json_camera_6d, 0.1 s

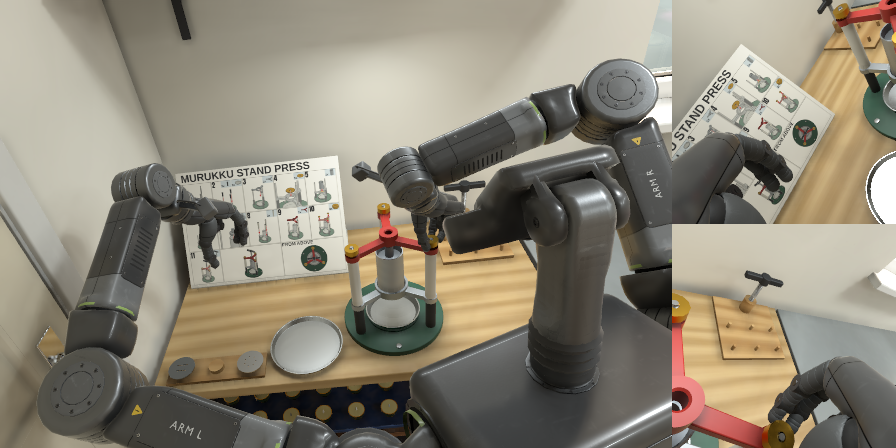R 181 30 875, 11 81 58, 63 -51 58, 21, tips 14 29 124, 24 64 126, 5 64 125, -10 42 56, -22 41 51. L -208 49 880, 11 81 58, -47 56 -68, 59, tips 15 -10 124, 24 -84 125, 7 -84 125, -10 -41 66, -21 -39 60. Base. Camera 794, -11 -81 -58
{"right": {"position": [0.181, 0.030, 0.875], "rotation": [-0.766, -0.301, 0.568, 0.633, -0.507, 0.585], "gripper": 0.021, "thumb": [0.014, 0.029, 0.124], "index": [0.024, 0.064, 0.126], "middle": [0.005, 0.064, 0.125], "ring": [-0.010, 0.042, 0.056], "little": [-0.022, 0.041, 0.051]}, "left": {"position": [-0.208, 0.049, 0.880], "rotation": [0.874, 0.194, -0.445, -0.472, 0.555, -0.685], "gripper": 0.059, "thumb": [0.015, -0.010, 0.124], "index": [0.024, -0.084, 0.125], "middle": [0.007, -0.084, 0.125], "ring": [-0.010, -0.041, 0.066], "little": [-0.021, -0.039, 0.060]}, "base": [0.000, 0.000, 0.000]}

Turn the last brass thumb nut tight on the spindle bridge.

{"right": {"position": [0.180, 0.029, 0.876], "rotation": [-0.798, -0.273, 0.538, 0.592, -0.523, 0.613], "gripper": 0.023, "thumb": [0.015, 0.029, 0.124], "index": [0.024, 0.067, 0.126], "middle": [0.005, 0.065, 0.124], "ring": [-0.009, 0.041, 0.056], "little": [-0.021, 0.041, 0.051]}, "left": {"position": [-0.208, 0.049, 0.881], "rotation": [0.874, 0.194, -0.444, -0.472, 0.555, -0.685], "gripper": 0.059, "thumb": [0.015, -0.009, 0.124], "index": [0.024, -0.084, 0.125], "middle": [0.007, -0.084, 0.125], "ring": [-0.010, -0.041, 0.066], "little": [-0.021, -0.039, 0.060]}, "base": [0.000, 0.000, 0.000]}
